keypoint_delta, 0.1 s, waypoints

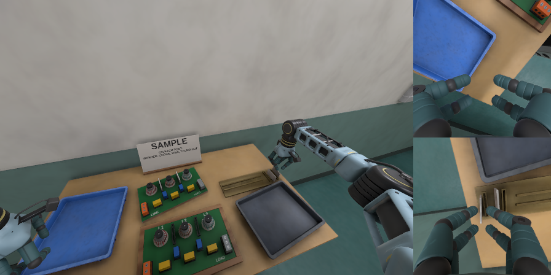R 360 516 482, 0 100 0, -99 0 -15, 13, tips 19 -15 131, 19 14 131, -19 14 131, -19 -14 131. L -400 415 108, 0 100 0, 71 0 -70, 30, tips 19 23 109, 19 -23 109, -19 -23 109, -19 23 109. Base. Camera 590, 0 58 81, 100 0 0

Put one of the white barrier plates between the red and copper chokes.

R502513499495499499504499500t499500500i500499500m500500500r500500500 L500500500497501504504501497t500500500i500500500m500500499r500500499 B500500500
